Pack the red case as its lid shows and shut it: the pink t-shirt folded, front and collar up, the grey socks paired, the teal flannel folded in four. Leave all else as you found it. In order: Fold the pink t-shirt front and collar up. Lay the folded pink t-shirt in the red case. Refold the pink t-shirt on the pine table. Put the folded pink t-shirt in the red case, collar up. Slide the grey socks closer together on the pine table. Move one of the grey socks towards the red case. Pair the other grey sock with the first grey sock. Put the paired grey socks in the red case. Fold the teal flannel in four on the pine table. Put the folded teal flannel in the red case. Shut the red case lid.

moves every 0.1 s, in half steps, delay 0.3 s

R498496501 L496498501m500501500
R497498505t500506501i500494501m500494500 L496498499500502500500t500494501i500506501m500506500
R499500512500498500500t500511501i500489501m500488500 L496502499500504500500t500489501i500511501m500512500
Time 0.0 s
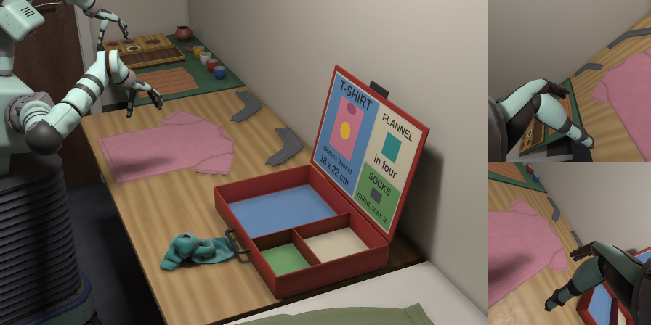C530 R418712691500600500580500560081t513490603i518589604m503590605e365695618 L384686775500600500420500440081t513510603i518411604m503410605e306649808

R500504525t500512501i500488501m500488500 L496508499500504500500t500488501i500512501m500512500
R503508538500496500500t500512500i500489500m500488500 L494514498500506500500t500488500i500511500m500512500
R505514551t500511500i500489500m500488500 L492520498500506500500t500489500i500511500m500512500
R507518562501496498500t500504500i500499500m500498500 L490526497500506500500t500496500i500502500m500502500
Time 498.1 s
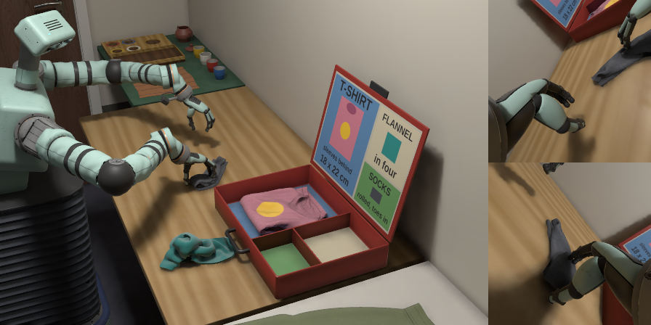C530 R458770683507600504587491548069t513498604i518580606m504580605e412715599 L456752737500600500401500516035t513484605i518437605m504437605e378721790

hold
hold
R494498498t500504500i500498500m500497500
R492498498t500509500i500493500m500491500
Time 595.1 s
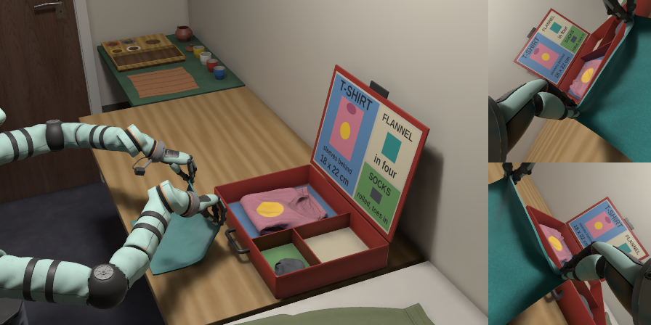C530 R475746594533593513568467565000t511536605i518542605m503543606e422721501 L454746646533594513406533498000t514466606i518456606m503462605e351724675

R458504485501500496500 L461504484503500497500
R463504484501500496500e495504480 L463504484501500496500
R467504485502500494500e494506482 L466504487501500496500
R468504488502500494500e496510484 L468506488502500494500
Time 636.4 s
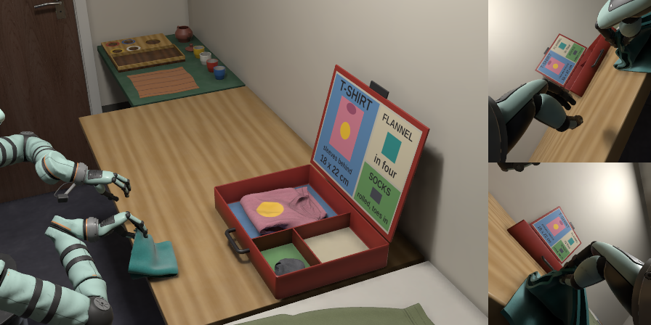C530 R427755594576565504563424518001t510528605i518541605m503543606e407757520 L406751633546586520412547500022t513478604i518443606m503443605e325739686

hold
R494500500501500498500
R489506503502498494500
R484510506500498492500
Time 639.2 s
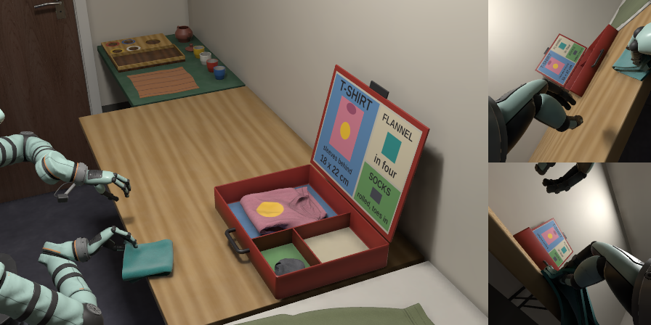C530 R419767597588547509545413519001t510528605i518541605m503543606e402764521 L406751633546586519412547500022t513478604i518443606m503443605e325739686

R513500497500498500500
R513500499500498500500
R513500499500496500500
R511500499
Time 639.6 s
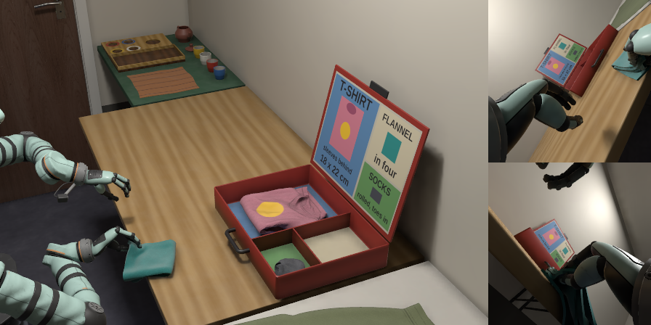C530 R422767597588547510545413520001t510528605i518541605m503543606e404762520 L406751633546586519412547500022t513478604i518443606m503443605e325739686

R509500498i496473483
R504498499500498500500
R502498499
hold
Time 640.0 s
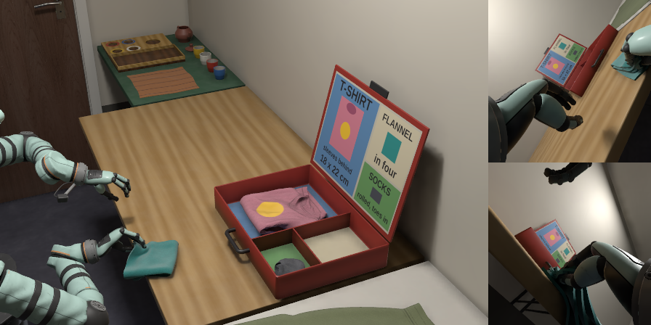C530 R425768598587547512544413521001t510528605i518541605m503543606e406760519 L406751633546586519412547500022t513478604i518443606m503443605e325739686

hold
R500496500t508540477i496474484
R502494501t506530486i498484491m501493494
R502492499t503506497i500505499m500509499
R502492499t502488500i500519501m500521500
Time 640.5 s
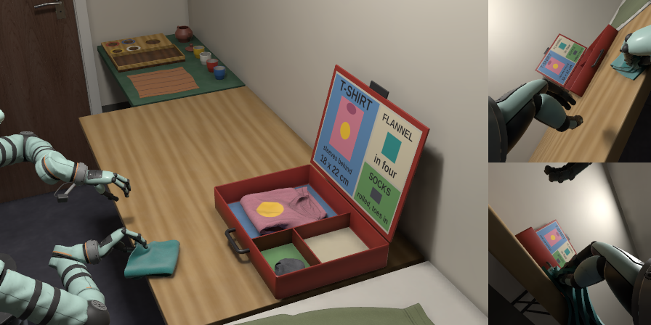C530 R425768598587547513544413521001t510528605i518541605m503543606e406759519 L406751633546586519412547500022t513478604i518443606m503443605e325739686

R502492501t503485500i500521499m501517499
R500490500t503483500i499519499m501513499
R500490500t501492500i500508499m500504499
R501492498t500498500i500501500m500501500
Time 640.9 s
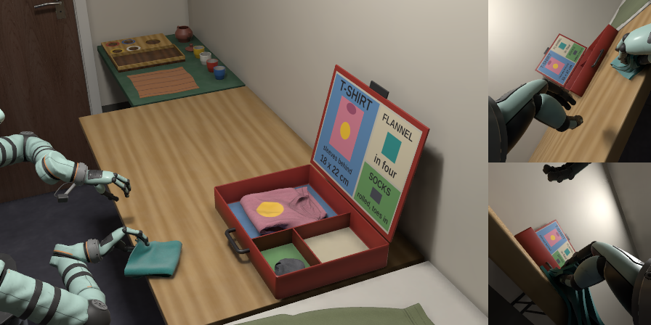C530 R426767598587547513544413521018t512524604i518554606m503557606e407759519 L406751633546586519412547500022t513478604i518443606m503443605e325739686

R501494498i500498500
R502492501
R502492501i500499500
R501492498
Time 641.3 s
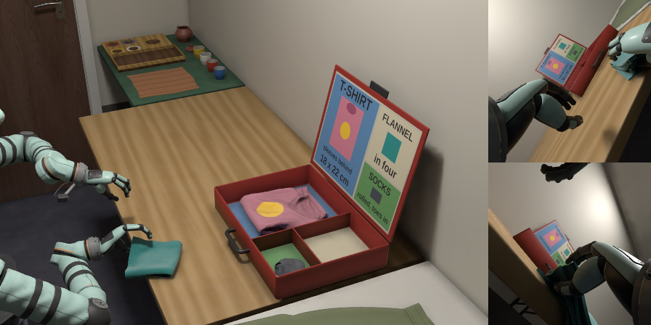C530 R426766598587547513544413521038t513514604i518565605m503564605e407758519 L406751633546586519412547500022t513478604i518443606m503443605e325739686

R501492498
R501492498
R497494497502498501500
R490496491502496501500e505494495
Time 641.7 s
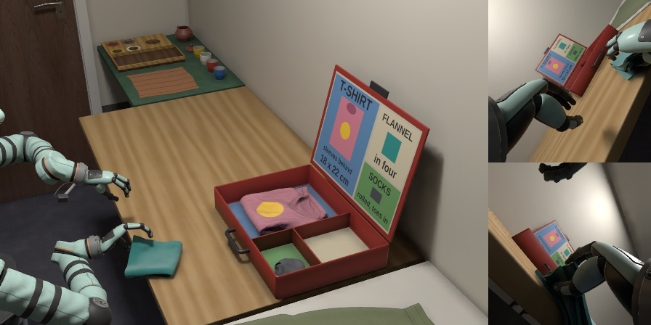C530 R427764598587547513544413521037t513514605i518564605m504564605e407757519 L406751633546586519412547500022t513478604i518443606m503443605e325739686

R481496485500496500500e505496489
R472494480499494502500
R469494477499494502500
R467494475499494502500
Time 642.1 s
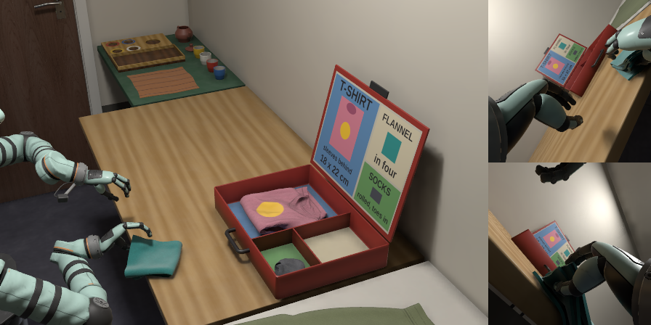C530 R426764597587548515544413522037t513514605i518564605m504564605e408757518 L406751633546586519412547500022t513478604i518443606m503443605e325739686

R469494477499494502500
R472494480499494502500
R477496484
R485496488500496500500e503496495
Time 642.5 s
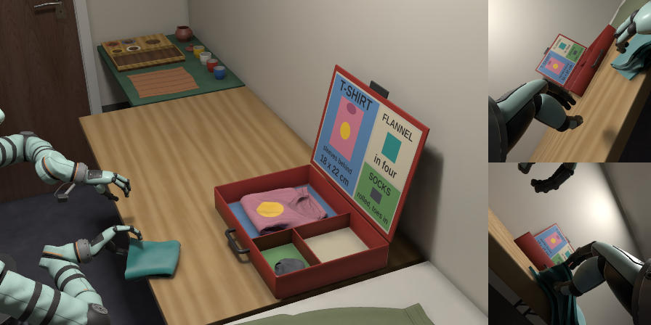C530 R419763593585549519544414524037t513514605i518564605m504564605e407759513 L406751633546586519412547500022t513478604i518443606m503443605e325739686

hold
hold
hold
hold
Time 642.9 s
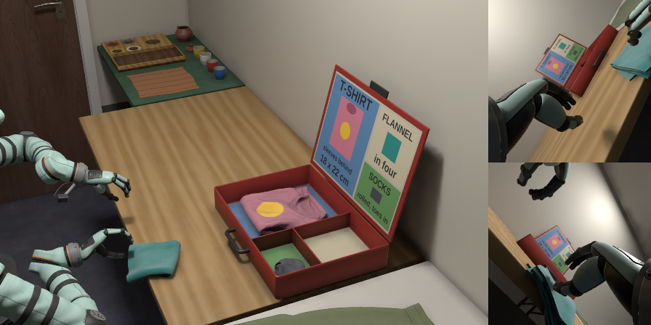C530 R415763590584550522544414526037t513514605i518564605m504564605e407759511 L406751633546586519412547500022t513478604i518443606m503443605e325739686

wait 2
R499498498
Rt500497500i500503500m500503500
R497494497501500502500t500492500i500509500m500509500
R498492493505500505500t500486500i500514500m500514500
R498488491504500507500t500484500i500516500m500516500
R499486487504502509500
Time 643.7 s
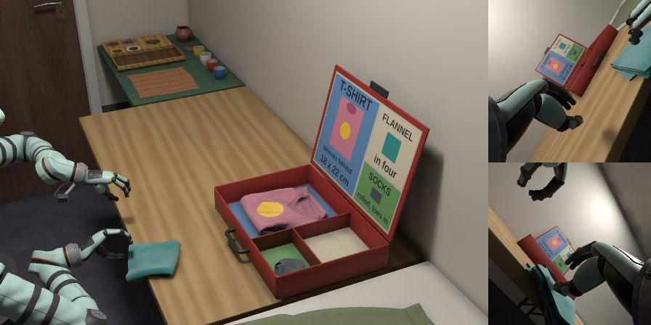C530 R415763590584550522544414526040t513513605i518566605m504566605e407759511 L406751633546586519412547500022t513478604i518443606m503443605e325739686

R498486485506502510500
R498486485508500508500
R498488483506500508500
R499492481506502508500
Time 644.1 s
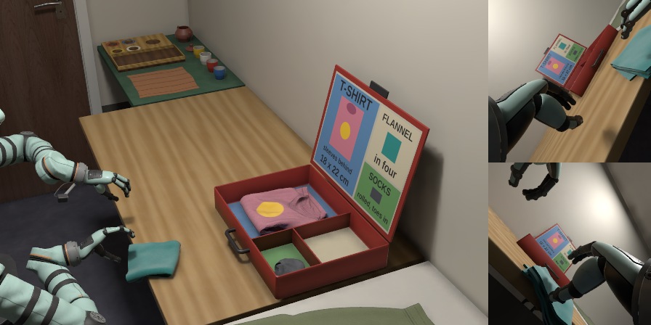C530 R414761588580555523550417523074t513496605i518583605m503582605e406760509 L406751633546586519412547500022t513478604i518443606m503443605e325739686

R499496481
R499502481499504502500
R500508477500506500500
R500514475e499500481
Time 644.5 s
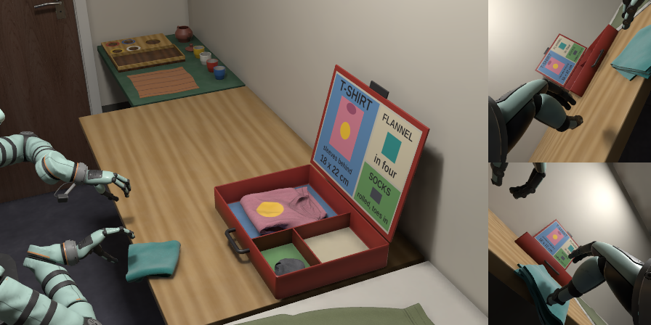C530 R414759585577559525555419519075t513495605i518583605m503583605e405761505 L406751633546586519412547500022t513478604i518443606m503443605e325739686

R500518477500504500500e499498481
R501518480500506500500
R501518482500506500500
R500518484500504500500
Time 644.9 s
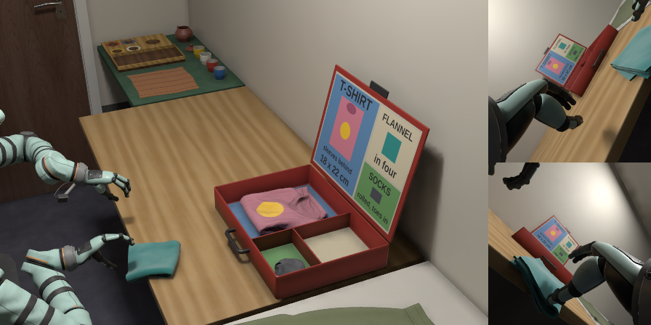C530 R414762580578559523556419517075t513495605i518583605m503583605e404762501 L406751633546586519412547500022t513478604i518443606m503443605e326739686

R503518490501504498500
R502520494502506494500
R503520497502506494500
R504518499502506494500
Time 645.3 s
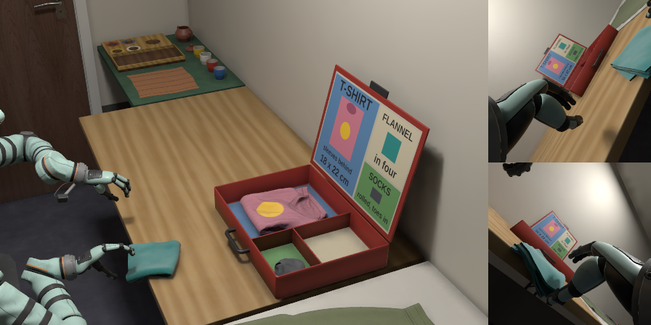C530 R415767576578559520557419515075t513495605i518583605m503583605e402764498 L406751633546586519412547500022t513478604i518443606m503443605e325739686

R504514499502506494500
R505510497500506494500
R509504498500504494500
R511498499501502496500e501500496
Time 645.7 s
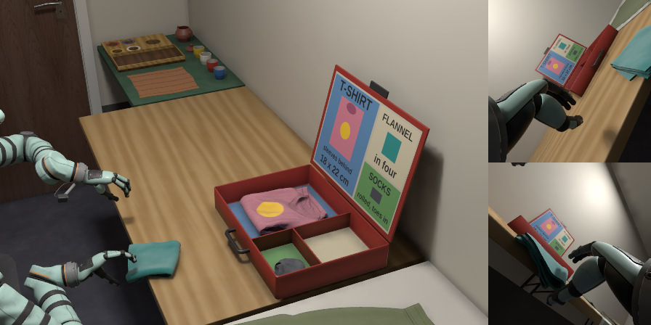C530 R416772576582555517553416511075t513495605i518583605m503583605e400766498 L406751633546586520412547500022t513478604i518443606m503443605e325739686

R515496498501500496500e503496495
R517496498502500494500
R519496499502500494500
R517496498501500496500
